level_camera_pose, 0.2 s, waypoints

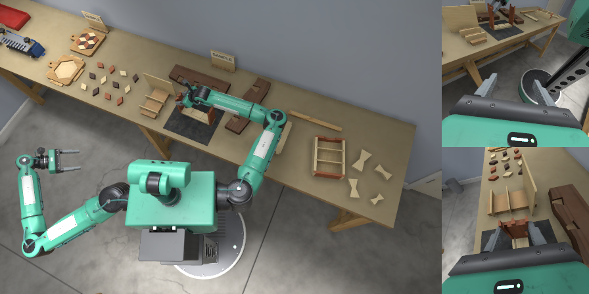R -311 1250 810, -69 63 34, 44 0 90, 55. L -800 1209 451, 83 50 24, 28 1 -96, 80. Base. Camera 2204, -7 92 38, 100 7 0
R422813452431563534544500590055 L300802363583550524528501404080 B500500500

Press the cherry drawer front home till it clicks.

R422814452431564534544500590045
